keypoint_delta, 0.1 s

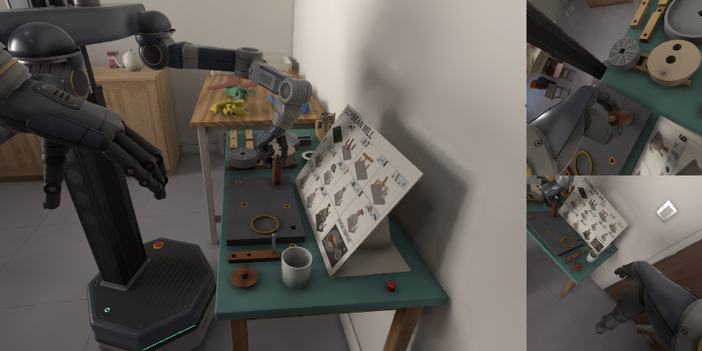R -191 207 317, 0 100 0, 94 0 34, 96, tips 15 -12 123, 21 106 124, 4 106 125, -13 107 122, -28 104 102. L 40 459 853, 24 96 -12, 87 -27 -40, 24, tips 15 -28 124, 24 -66 125, 7 -68 125, -10 -42 56, -22 -41 51. Base. Camera 1301, 0 51 86, 100 1 0

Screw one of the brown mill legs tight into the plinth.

R500500500 L501500504483503493513495490t504463483i496519493m499521490r500500500l500500500 B500500500
